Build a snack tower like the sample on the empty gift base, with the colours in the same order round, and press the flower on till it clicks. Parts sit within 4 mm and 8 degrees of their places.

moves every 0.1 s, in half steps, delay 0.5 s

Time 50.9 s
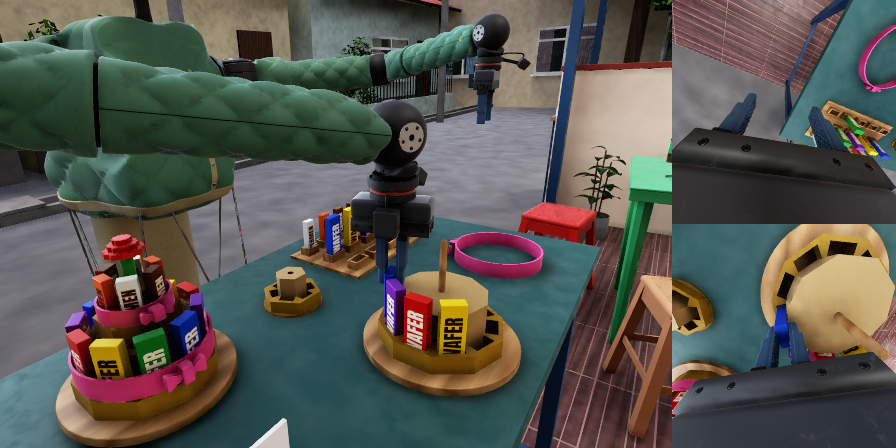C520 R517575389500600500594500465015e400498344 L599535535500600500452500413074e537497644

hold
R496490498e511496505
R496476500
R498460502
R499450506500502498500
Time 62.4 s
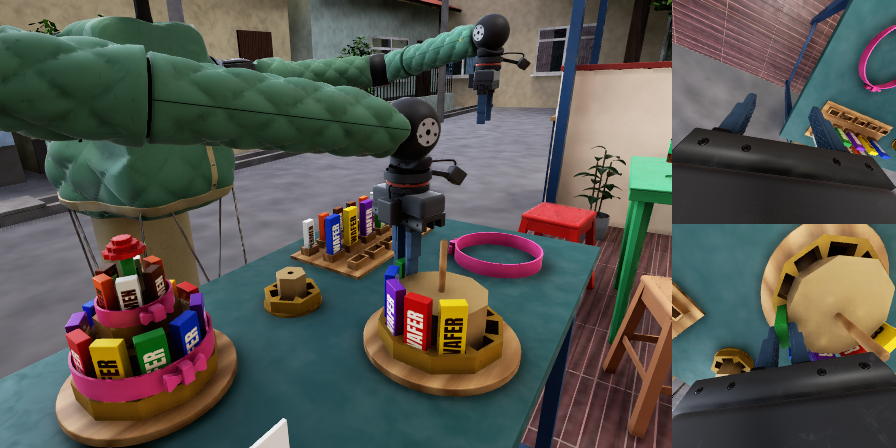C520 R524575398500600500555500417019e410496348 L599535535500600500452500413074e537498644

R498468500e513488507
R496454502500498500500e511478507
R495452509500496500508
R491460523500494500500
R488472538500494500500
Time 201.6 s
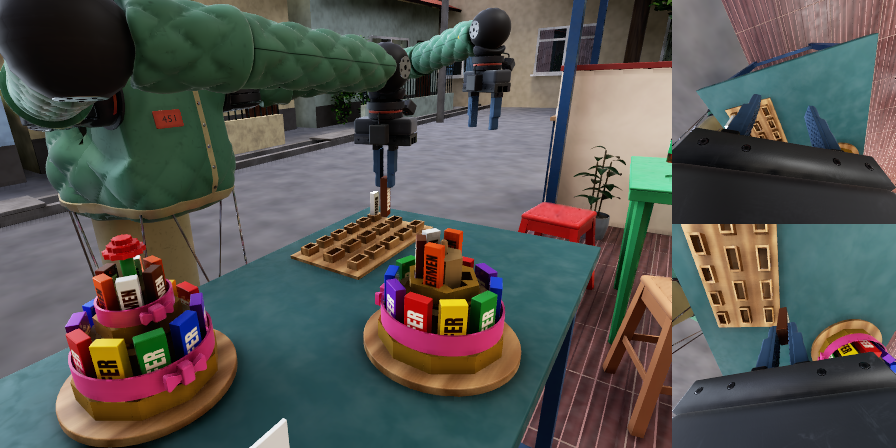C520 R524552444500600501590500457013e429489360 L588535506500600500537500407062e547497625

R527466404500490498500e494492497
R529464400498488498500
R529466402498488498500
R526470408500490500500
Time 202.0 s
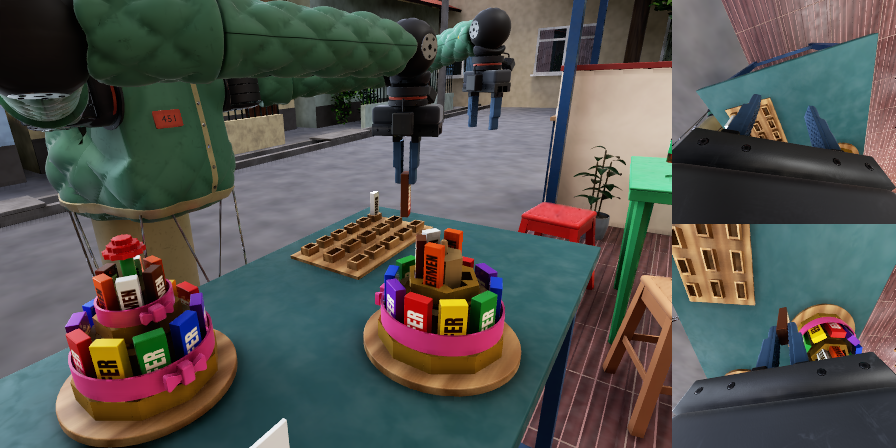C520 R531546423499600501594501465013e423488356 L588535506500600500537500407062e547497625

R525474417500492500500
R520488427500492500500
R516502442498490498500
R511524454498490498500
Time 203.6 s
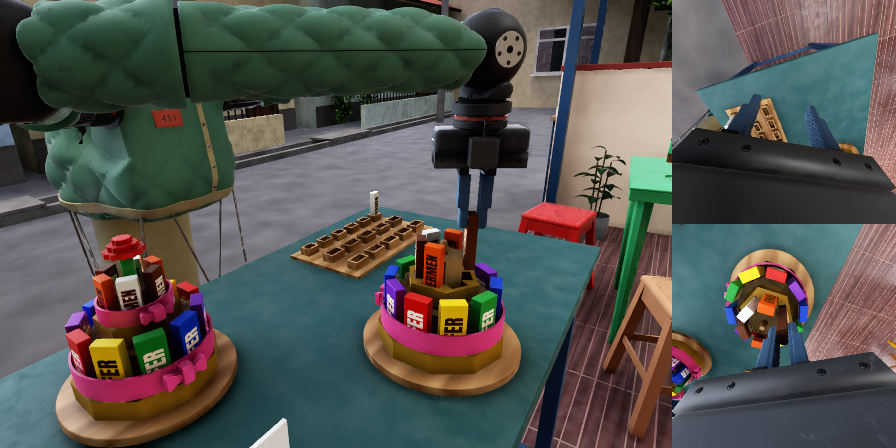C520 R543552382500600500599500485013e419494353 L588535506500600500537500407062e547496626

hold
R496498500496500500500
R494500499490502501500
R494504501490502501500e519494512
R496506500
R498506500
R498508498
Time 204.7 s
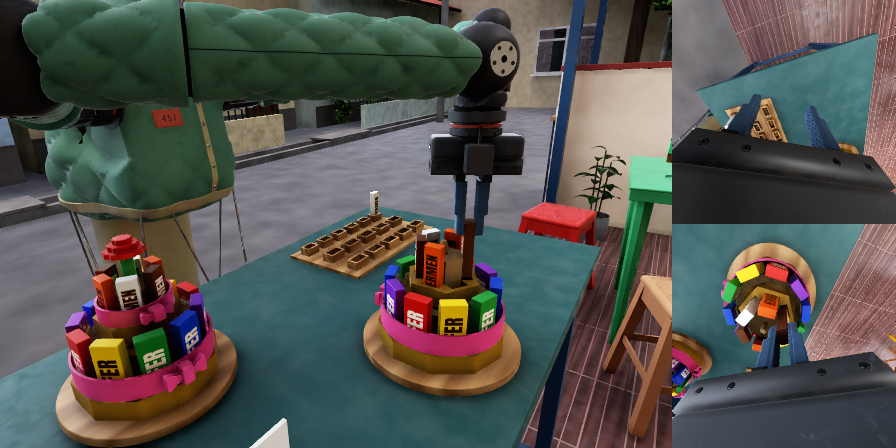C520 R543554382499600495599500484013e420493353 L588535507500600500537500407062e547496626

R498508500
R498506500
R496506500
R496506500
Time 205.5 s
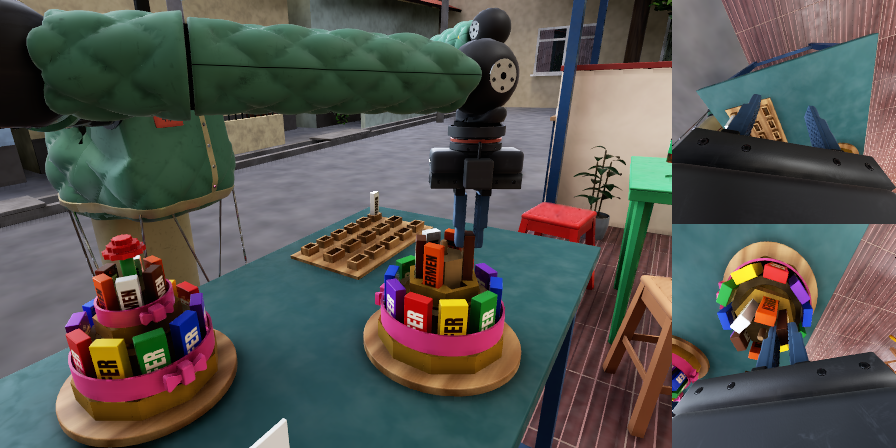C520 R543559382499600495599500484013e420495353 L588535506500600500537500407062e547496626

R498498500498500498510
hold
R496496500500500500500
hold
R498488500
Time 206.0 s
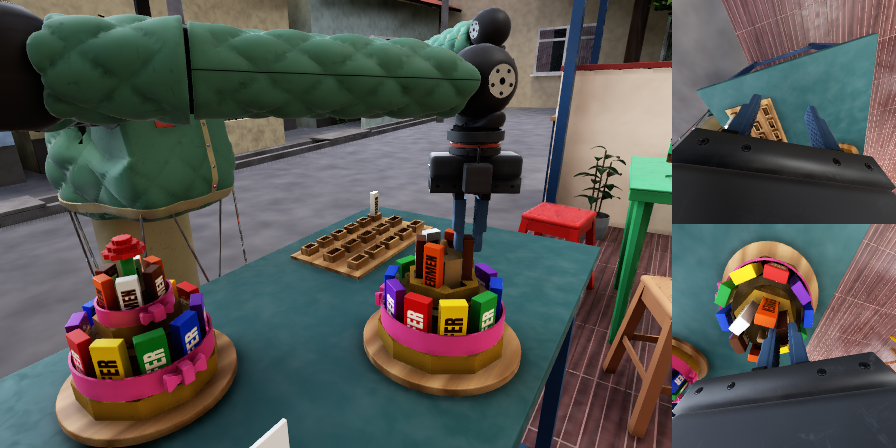C520 R543560382499600495599500484013e420495353 L588535506500600500537500407062e547496626

R498474500
R496460502
R495454507500502500500
R494460517500504500509
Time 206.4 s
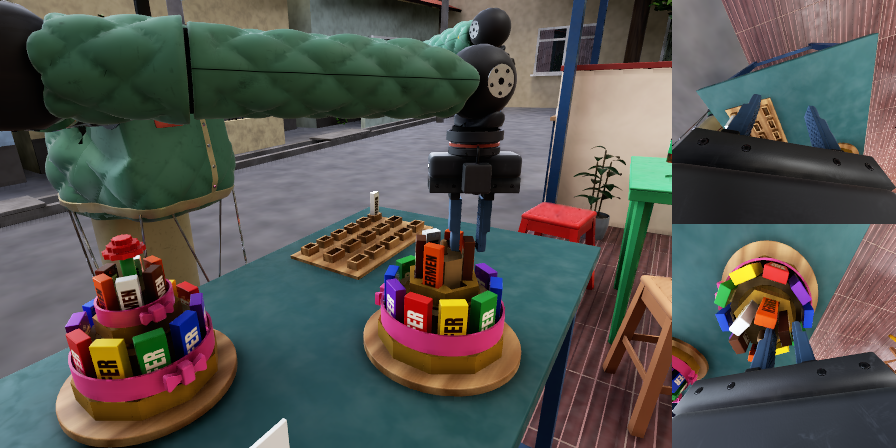C520 R543560382499600495599500484023e420495353 L588535506500600500537500407062e547496626

R493472531500506500500
R490488550500506500500
R488500568502508498500
R486508586502508498500
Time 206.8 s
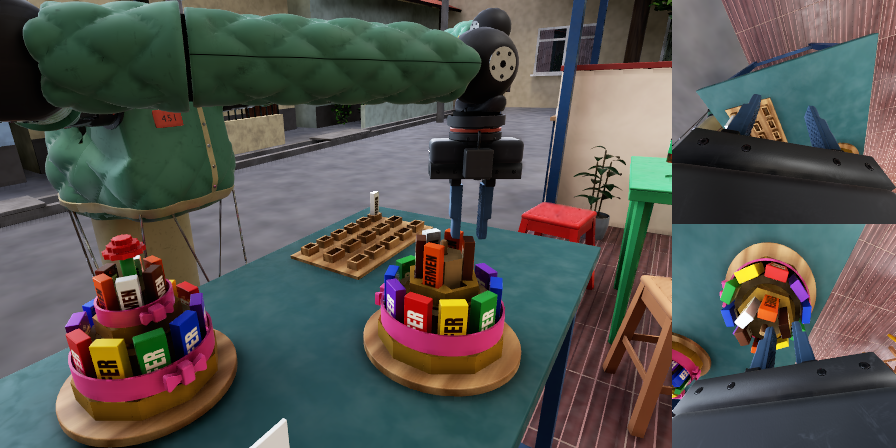C520 R543553382499600495599500484023e420492353 L588535506500600500537500407062e547496626

R483512599502510500500
R482510607500510500500e539506524
R482510607500510500500e543504527
R480510609502510500500e546508529
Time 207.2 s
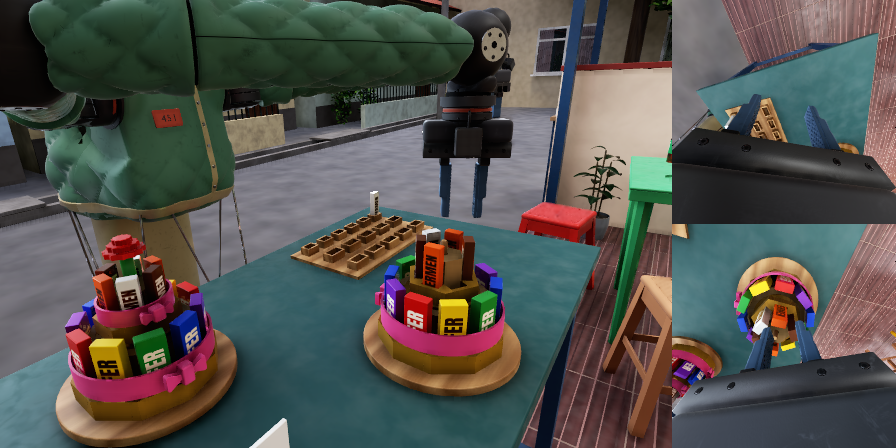C520 R541550393499600495598500479032e421491354 L588535507500600500537500407062e547496626

R480512611502512500500e544510529
R482512607502512500500
R482512609502510500500
R480512609502510500500
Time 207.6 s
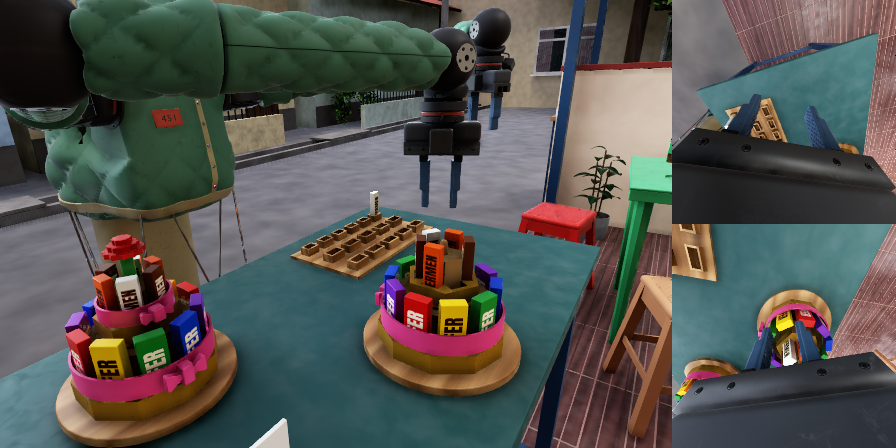C520 R538553414499600495596499472032e426491358 L588535507500600500537500407062e547496626

R480512609502510498500
R482510607502510498500
R482510609502510500500
R480512609502510500500
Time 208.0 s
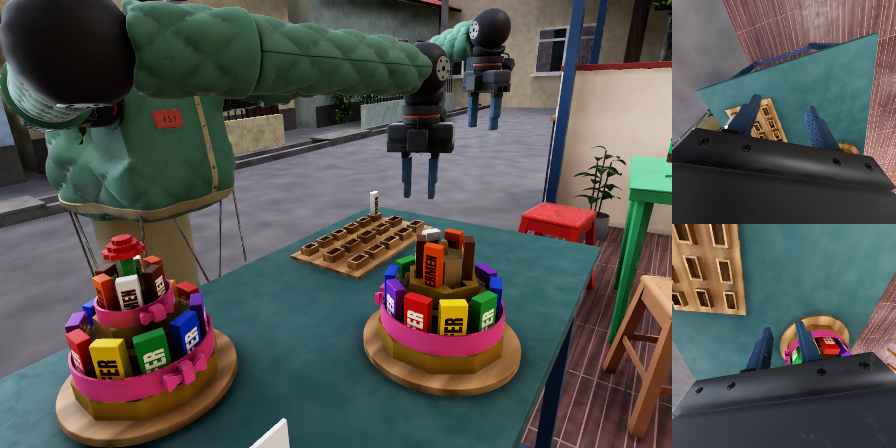C520 R535556438499600496593499464032e435491363 L588535506500600500537500407062e547497625

R482512607502512500500
R482512609502512500500e559510562
R482510607502510500500
R480510609502510498500
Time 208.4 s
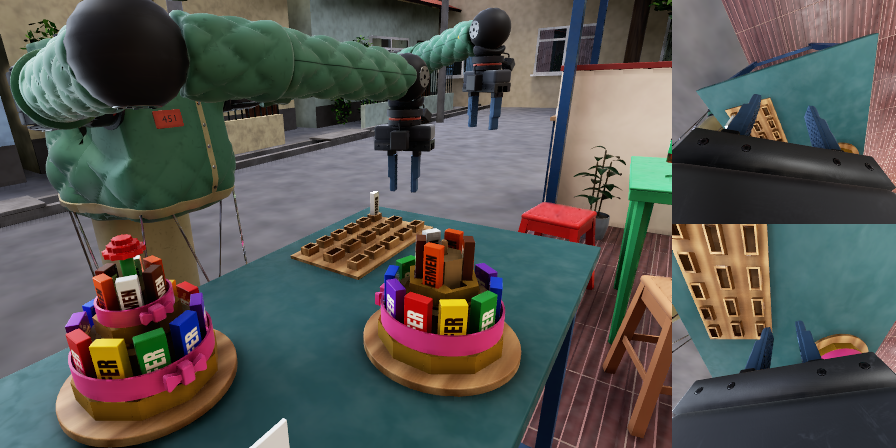C520 R532559461500600497590499457032e445493372 L588535506500600500537500407062e547497625

R480512609502510498500
R482510605502510500500
R483510597502510500500
R484510586502508500500
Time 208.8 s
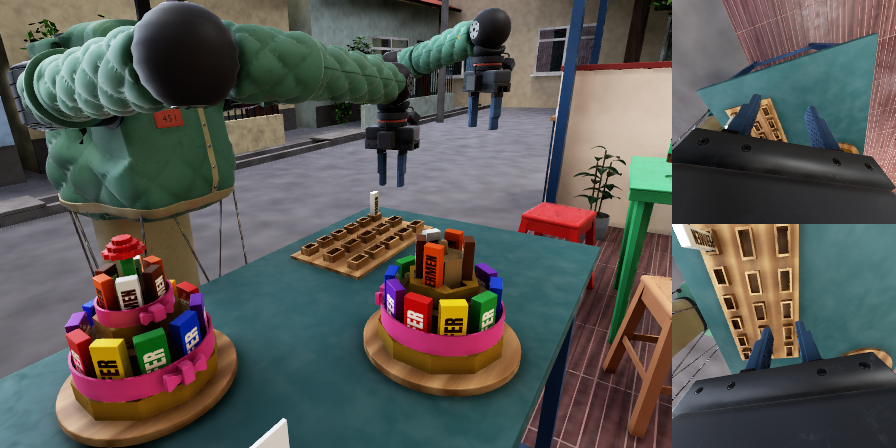C520 R529562484499600498586499450032e456493383 L588535506500600500537500407062e547496625

R486510574500508500500
R488516556500506500500
R492524535502506498500
R494528517
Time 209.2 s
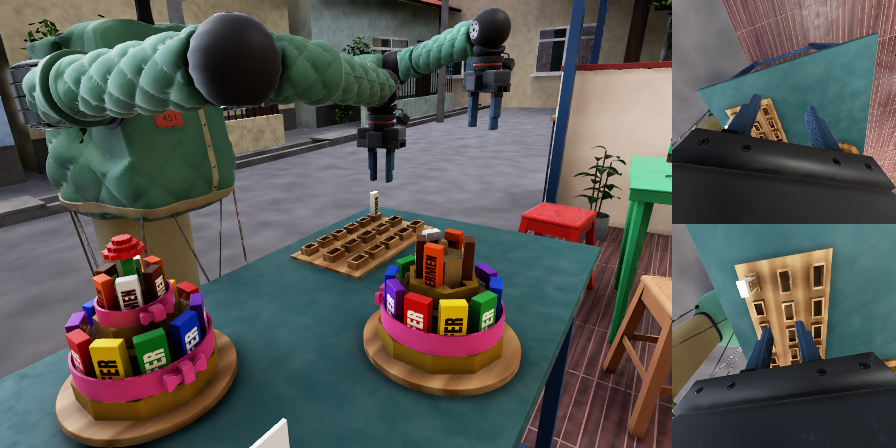C520 R525565507500600499582500443032e466495397 L588535507500600500537500407062e547496625

R497524506
R498512502500502500500
hold
R496498500
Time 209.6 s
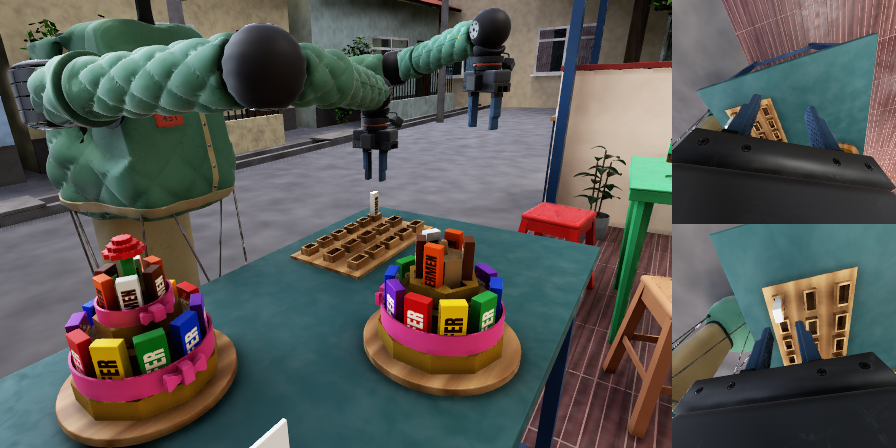C520 R523569519500600499579499439032e472498406 L588535507500600500537500407062e547496625

hold
hold
R498508500502498500500
R496520500
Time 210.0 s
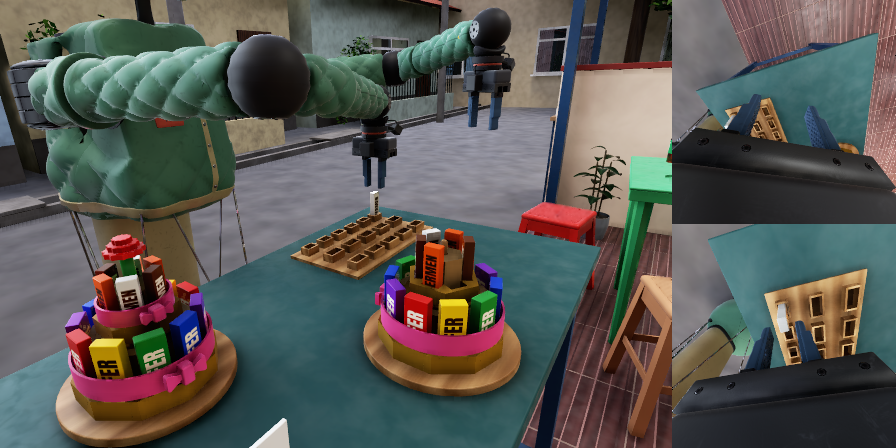C520 R523573520500600499578500438032e473500407 L588535506500600500537500407062e547496625

R496528498
R498528498
R498522500
R498512500
R496504500
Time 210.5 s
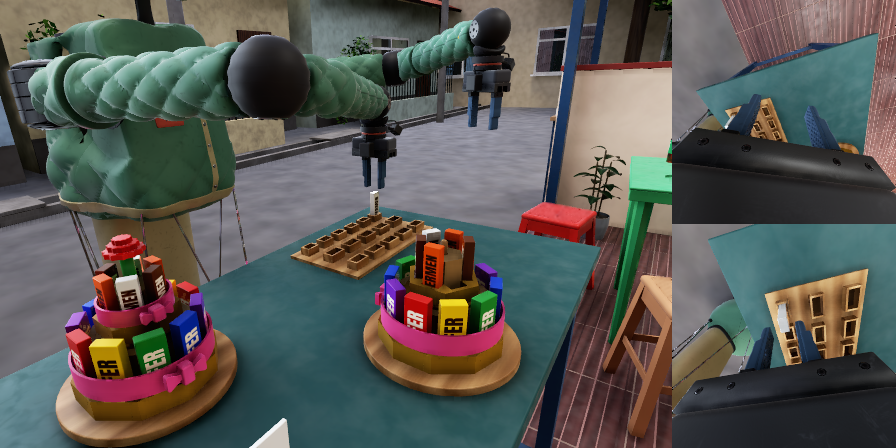C520 R523575520500600500579500438032e472502406 L588535507500600500537500407062e547496625

hold
hold
R498498500500500500478
hold
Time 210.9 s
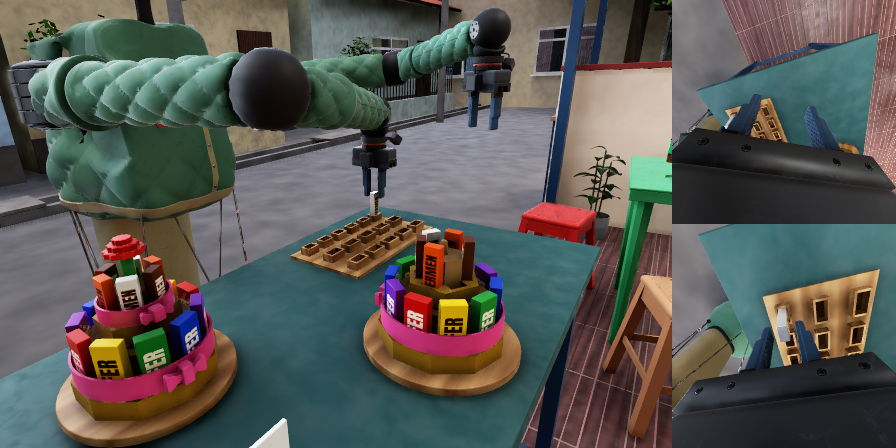C520 R523580520500600500579500439032e473505407 L588535506500600500537500407062e547496625

hold
hold
hold
R498496498500500500495
hold
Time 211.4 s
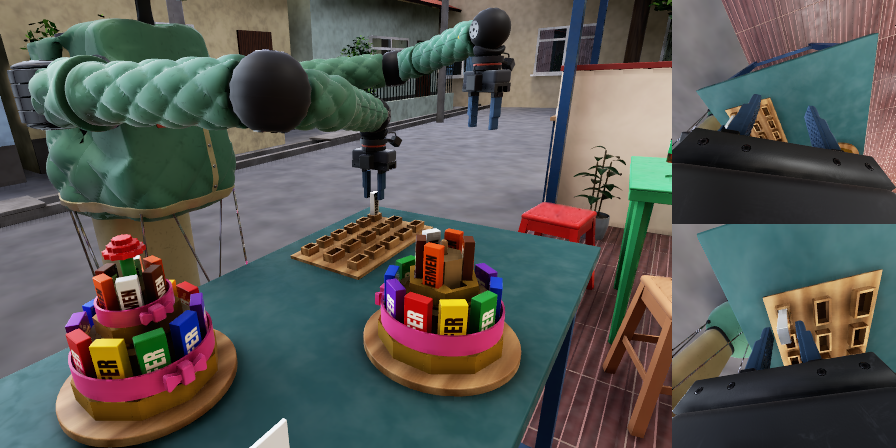C520 R523581520500600500579500438032e473505407 L588535506500600500537500407062e547496625

hold
hold
hold
R496482500
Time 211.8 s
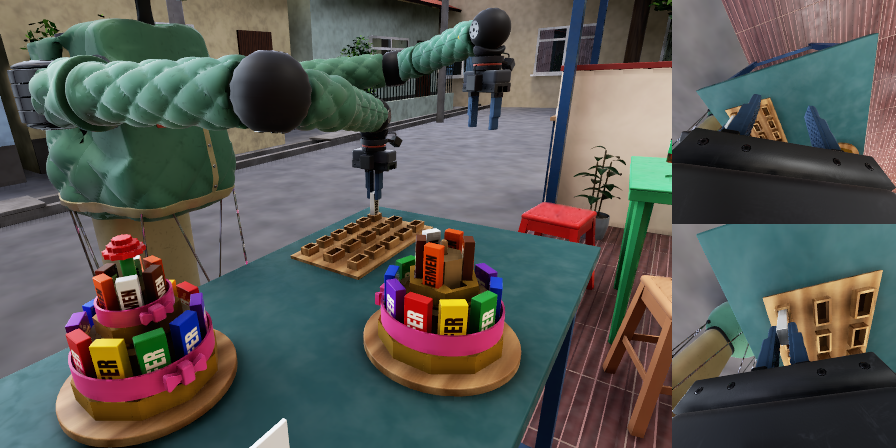C520 R523581520500600500579500439013e473505407 L588535506500600500537500407062e547496625

R496466500
R498452496500502498500
R499444490500504498500
R499450472500504500500
R501462454500506502500
R504468431502508500500
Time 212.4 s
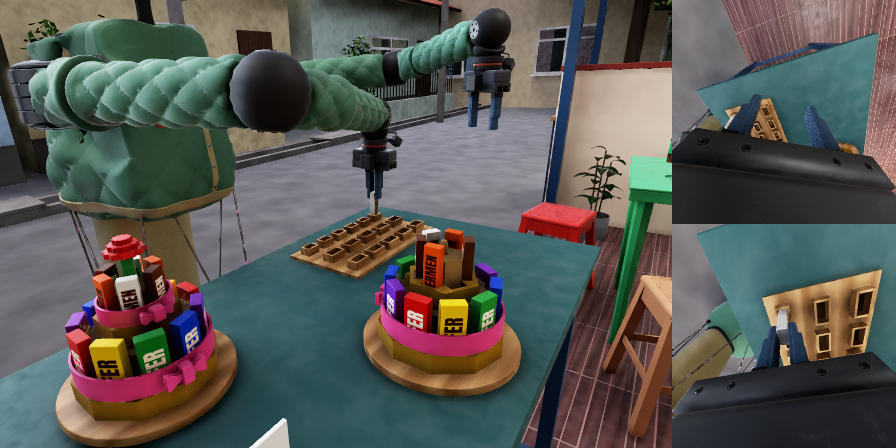C520 R523579520500600500579500438013e473503406 L588535506500600500537500407062e547496625

R507472417500508500500
R507472405500508500500
R509470398500510500500
R510466394500510500500
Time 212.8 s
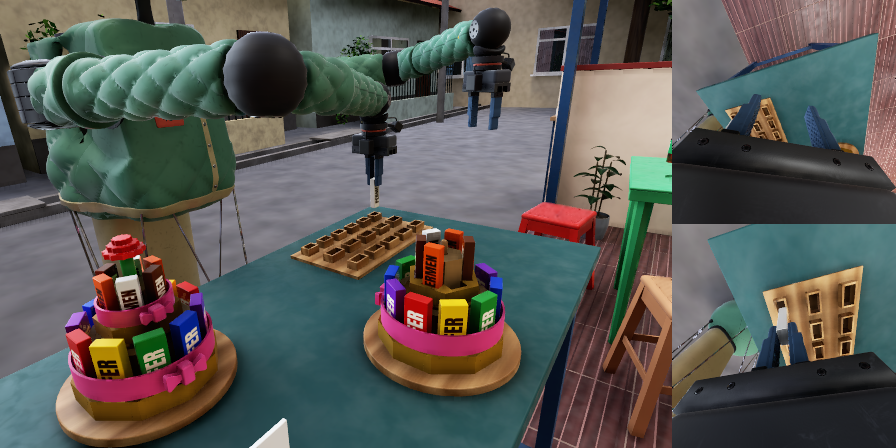C520 R523569516500600500577500436013e470498402 L588535507500600500537500407062e547496625

R509468398498510500500
R508468396498510500500e452486447
R506470397500510500500e452488451
R508470396500510500500
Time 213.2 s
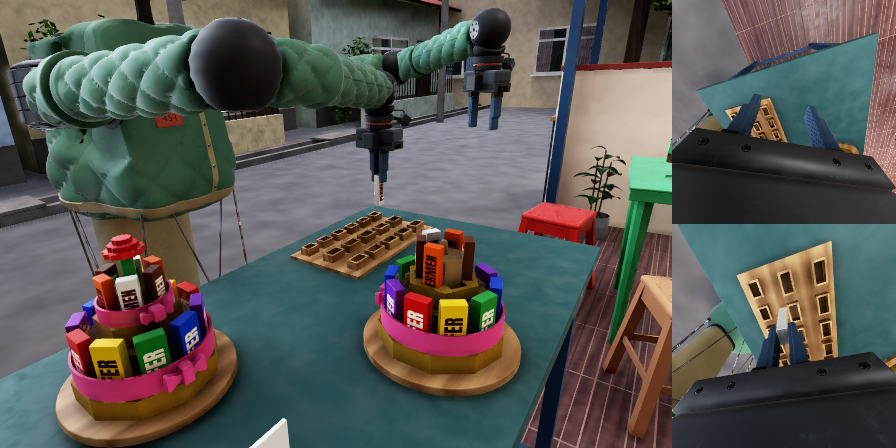C520 R525564498500600500573500432013e460495387 L588535506500600500537500407062e547496625

R510468394500510500500
R508468394500510500500
R508468394498510500500
R508468396498510500500
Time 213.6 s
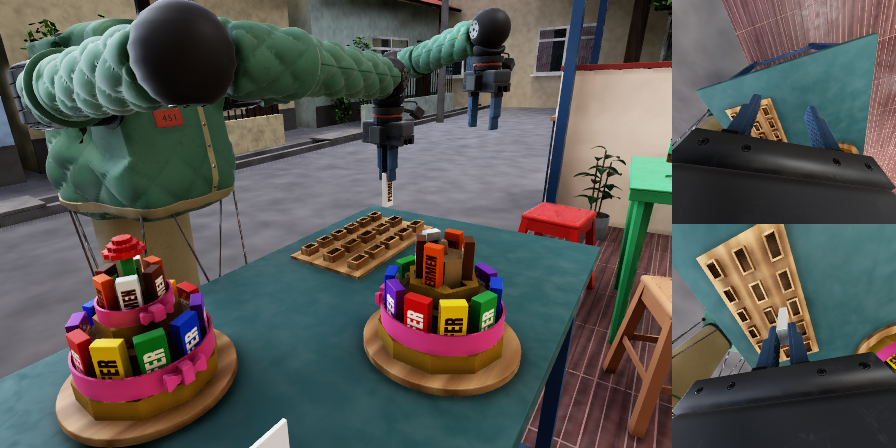C520 R528557475500600500568500426013e448491375 L588535506500600500537500407062e547496625

R508468396500510500500
R506468395500510500500
R508468392500510500500
R508468394500510498500
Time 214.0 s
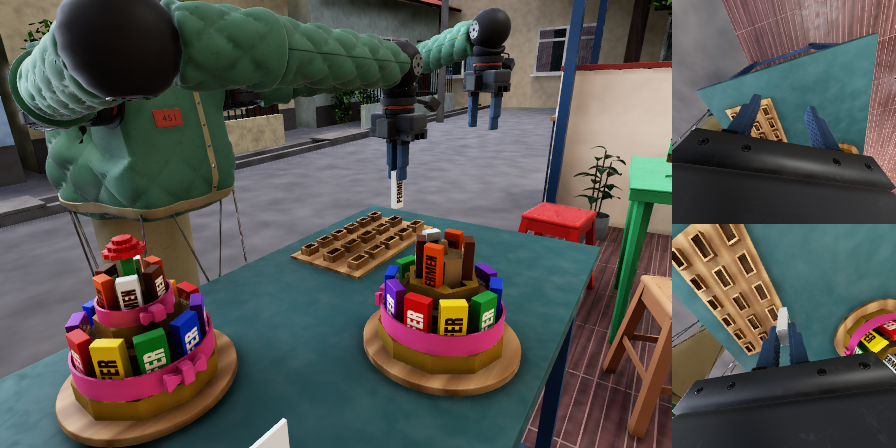C520 R530551453500600501562500422013e437489365 L588535506500600500537500407062e547496625

R508468394498510498500e474492485
R509468398498510500500e479492488
R509468398500510500500e481492490
R508470396500510500500e485498492
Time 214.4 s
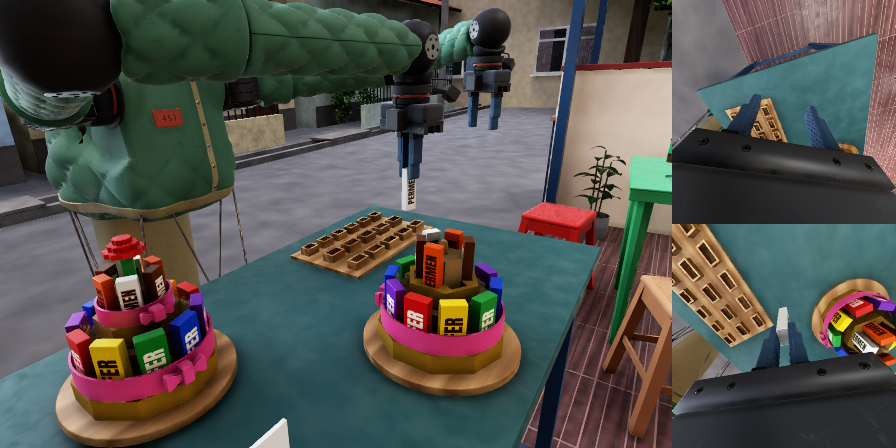C520 R532545431500600500556501417013e426488358 L588535506500600500537500407062e547496625

R508468396500510500500
R507472405498510500500
R504480413498508498500
R504496427498508498500
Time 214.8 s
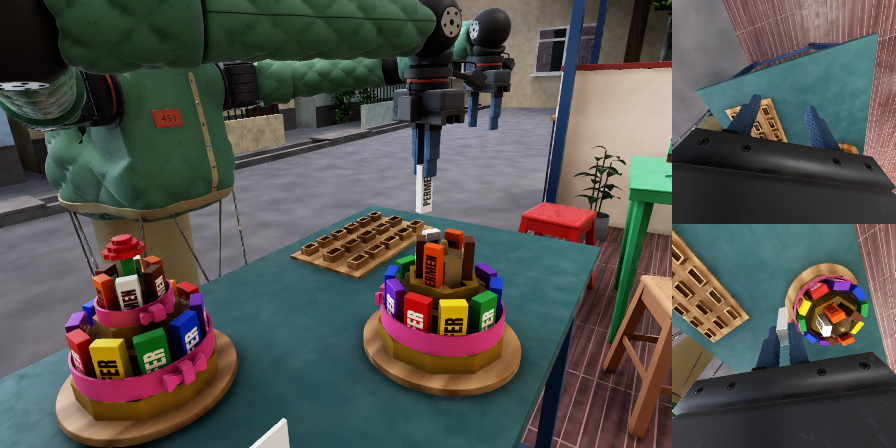C520 R535539408500600500550500413013e419485354 L588535506500600500537500407062e547496626

R504512443500508500500
R503534459500508500500
R501550474500508500500
R498554486
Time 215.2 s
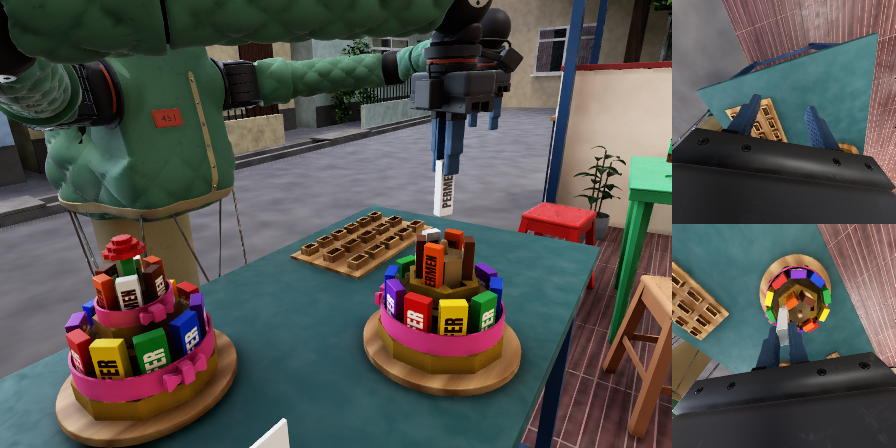C520 R537534387499600500543500410013e414484351 L588535506500600500537500407062e547496626

R495550494500504498500
R494540501
R494532503
R496522504
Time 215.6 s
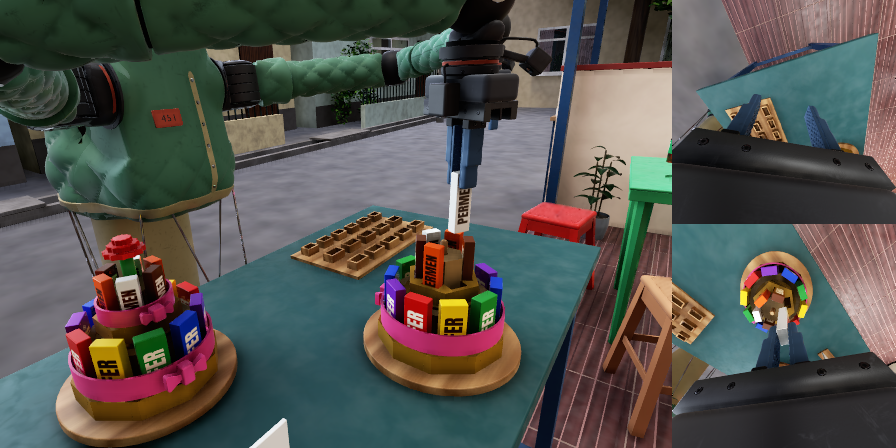C520 R538539376500600500538500407013e413488350 L588535506500600500537500407062e547496626

R496516504
R496508502
hold
hold
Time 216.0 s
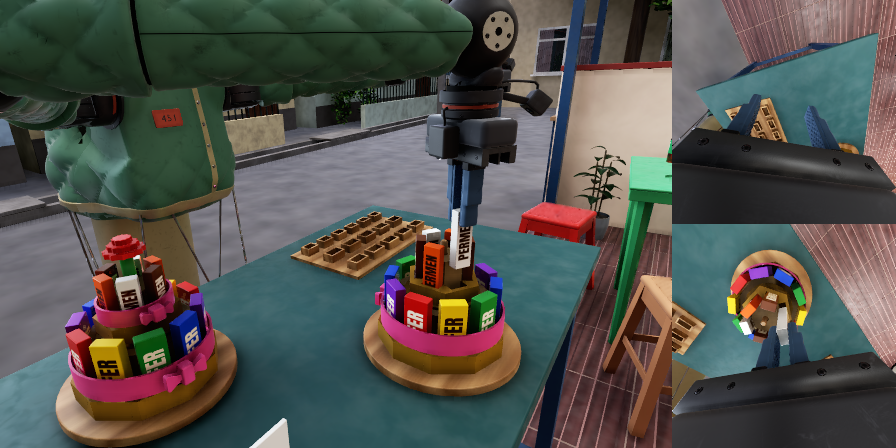C520 R538549375500600500536500407013e412492349 L588535506500600500537500407062e547496626

hold
hold
hold
hold
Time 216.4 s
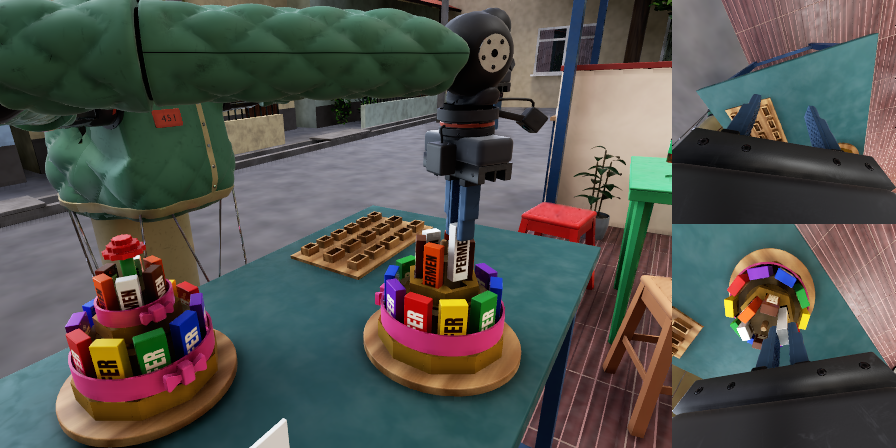C520 R538552375500600500536500407013e412494349 L588535506500600500537500407062e547496626

R498500500
R496502500500502500500
R494506499
R496508498500502500500
R496508500
R498508500
R498508500
R496508500
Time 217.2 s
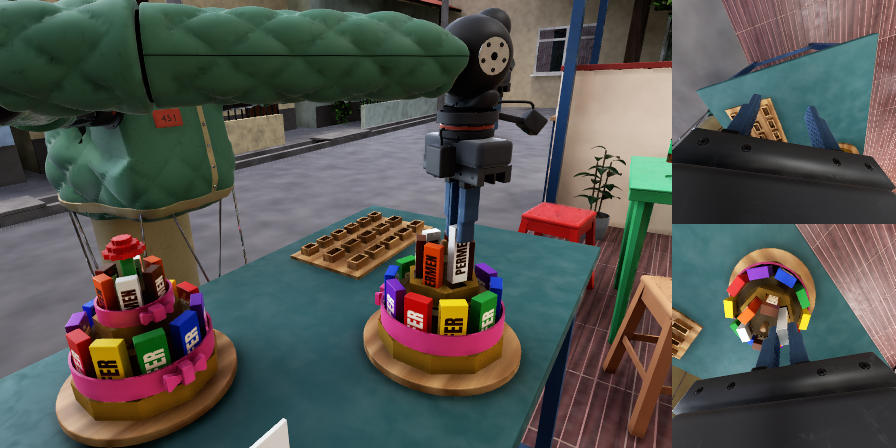C520 R537553375500600500535500406013e412494349 L588535506500600500537500407062e547496626

R496506500e517502508
R496506498e513504507
R498506498
R498510500
